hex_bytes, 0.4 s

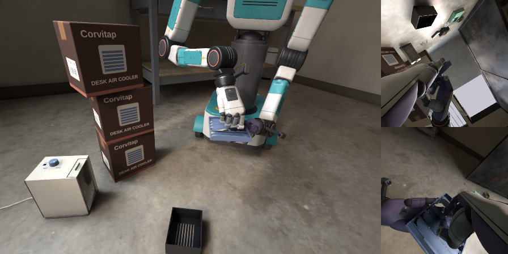R 157 287 536, 8 97 22, 24 20 -95, 0, tips 18 36 104, 19 59 105, 7 32 74, -8 28 67, -17 31 59. L 196 242 521, -32 -86 -41, 75 -49 45, 27, tips 56 -104 74, 27 -141 91, 4 -151 96, -18 -142 92, -39 -120 82. Camera 575, 3 49 87, 100 -5 0

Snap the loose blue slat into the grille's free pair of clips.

80782E7C87417A995AFFF8008008008037F27F18008008008038137E8800800800800800800800800800B658077FA8078008008008008008008008008007FF7F77ED
